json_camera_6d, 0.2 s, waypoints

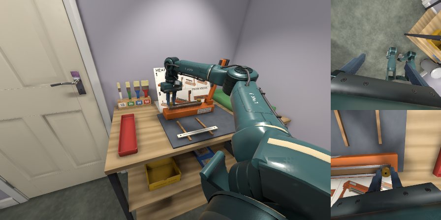R 32 -43 639, 0 87 49, -89 23 -40, 24. L -394 177 19, 0 87 49, 74 -33 58, 110. Base. Head -42 29. Camera 383, 0 -87 -49
{"right": {"position": [0.032, -0.043, 0.639], "rotation": [0.461, 0.437, -0.772, -0.887, 0.227, -0.401], "gripper": 0.024}, "left": {"position": [-0.394, 0.177, 0.019], "rotation": [-0.671, -0.364, 0.646, 0.742, -0.330, 0.584], "gripper": 0.110}, "base": [0.000, 0.000, 0.000], "head": [-0.736, 0.514]}

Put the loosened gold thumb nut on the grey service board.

{"right": {"position": [0.032, -0.043, 0.639], "rotation": [0.631, 0.383, -0.675, -0.776, 0.311, -0.549], "gripper": 0.000}, "left": {"position": [-0.394, 0.177, 0.019], "rotation": [-0.671, -0.364, 0.646, 0.741, -0.330, 0.584], "gripper": 0.110}, "base": [0.000, 0.000, 0.000], "head": [-0.735, 0.514]}
